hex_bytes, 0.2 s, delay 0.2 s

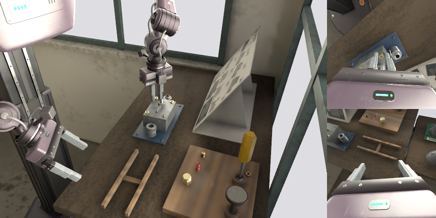R -221 526 484, 68 73 6, 9 0 -100, 98. L -27 567 842, -1 100 0, 85 1 53, 20. Base. Camera 1463, 0 60 80, 100 0 0

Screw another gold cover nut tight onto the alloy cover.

8008008008008008001B27FC7FF7FF7FF801734FFF800800800
